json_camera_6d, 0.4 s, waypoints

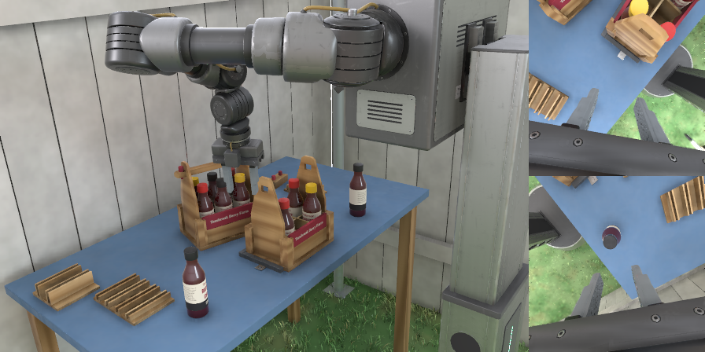R 302 -148 1563, 6 93 37, -47 -30 83, 42. L -52 28 1232, 9 88 46, 95 7 -31, 52. Base. Camera 741, -5 -93 -37
{"right": {"position": [0.302, -0.148, 1.563], "rotation": [-0.879, 0.225, -0.420, -0.473, -0.302, 0.828], "gripper": 0.042}, "left": {"position": [-0.052, 0.028, 1.232], "rotation": [0.303, -0.468, 0.830, 0.949, 0.067, -0.309], "gripper": 0.052}, "base": [0.000, 0.000, 0.000]}

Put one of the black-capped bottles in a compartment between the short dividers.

{"right": {"position": [0.302, -0.148, 1.563], "rotation": [-0.879, 0.226, -0.419, -0.473, -0.302, 0.828], "gripper": 0.042}, "left": {"position": [-0.162, 0.123, 1.141], "rotation": [0.060, -0.379, 0.923, 0.996, -0.032, -0.078], "gripper": 0.052}, "base": [0.000, 0.000, 0.000]}
